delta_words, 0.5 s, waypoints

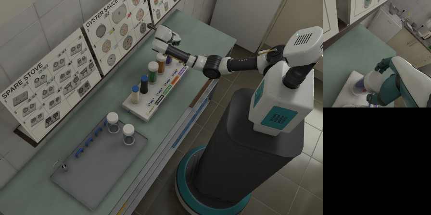R 145 1296 1184, 1 100 0, 61 0 79, 63, tips 15 8 125, 24 86 125, 6 85 126, -10 42 57, -22 41 52. Base. Camera 1485, 6 86 51, 100 -8 0

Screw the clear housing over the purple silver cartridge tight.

R down 1 away 1 ccw 25 open 1t500500500i500501500m500501500r500500507l501499506 B500500500
